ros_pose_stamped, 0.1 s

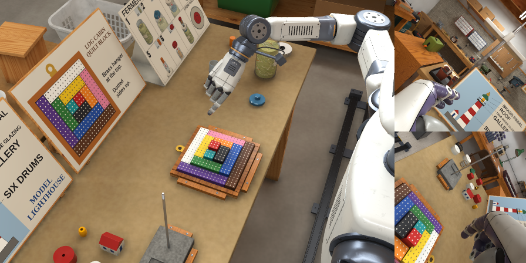R 501 -287 186, 37 3 -93, 0 100 3, 55, tips 15 -1 124, 15 95 126, 6 44 74, -10 41 65, -22 40 59. L 454 421 257, 65 -76 -6, -76 -65 -3, 96, tips 15 12 123, 21 -106 124, 4 -106 125, -13 -107 122, -28 -104 102. Base. Camera 197 569 1043, 27 -62 -74, -92 -39 0
right_pose: {position: {x: 0.5008, y: -0.2866, z: 0.1864}, orientation: {x: 0.002, y: 0.982, z: 0.016, w: 0.186}}
right_gripper: {position: 0.0548}
right_thumb: {thumb_x: 0.0149, thumb_y: -0.0007, thumb_z: 0.1244}
right_index: {index_x: 0.0148, index_y: 0.0946, index_z: 0.1258}
right_middle: {middle_x: 0.0063, middle_y: 0.0436, middle_z: 0.0741}
right_ring: {ring_x: -0.0101, ring_y: 0.0410, ring_z: 0.0652}
right_little: {little_x: -0.0219, little_y: 0.0396, little_z: 0.0589}
left_pose: {position: {x: 0.4535, y: 0.4206, z: 0.2568}, orientation: {x: 0.656, y: -0.314, z: 0.627, w: 0.279}}
left_gripper: {position: 0.0960}
left_thumb: {thumb_x: 0.0150, thumb_y: 0.0120, thumb_z: 0.1231}
left_index: {index_x: 0.0211, index_y: -0.1056, index_z: 0.1242}
left_middle: {middle_x: 0.0040, middle_y: -0.1062, middle_z: 0.1253}
left_ring: {ring_x: -0.0126, ring_y: -0.1069, ring_z: 0.1215}
left_little: {little_x: -0.0281, little_y: -0.1044, little_z: 0.1022}
base: {forward: 0.0000, left: 0.0000, turn_left: 0.000}

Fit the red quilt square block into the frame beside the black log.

right_pose: {position: {x: 0.5020, y: -0.2911, z: 0.1833}, orientation: {x: 0.002, y: 0.982, z: 0.015, w: 0.186}}
right_thumb: {thumb_x: 0.0150, thumb_y: -0.0006, thumb_z: 0.1245}
right_index: {index_x: 0.0149, index_y: 0.0951, index_z: 0.1257}
right_middle: {middle_x: 0.0063, middle_y: 0.0436, middle_z: 0.0742}
right_ring: {ring_x: -0.0101, ring_y: 0.0400, ring_z: 0.0660}
right_little: {little_x: -0.0217, little_y: 0.0397, little_z: 0.0591}
left_pose: {position: {x: 0.4536, y: 0.4211, z: 0.2566}, orientation: {x: 0.656, y: -0.314, z: 0.627, w: 0.280}}
